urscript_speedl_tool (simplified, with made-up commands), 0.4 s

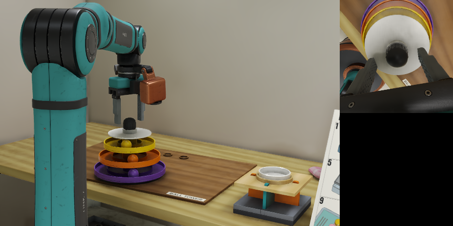R -114 330 1494, 0 100 0, 77 1 64, 70. Camera 507, 0 21 98, 100 -1 0

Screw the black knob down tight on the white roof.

speedl(in_tool([-0.087, -0.099, -0.114, 0.00, 0.00, 0.00]), a=5)
rq_move(93)
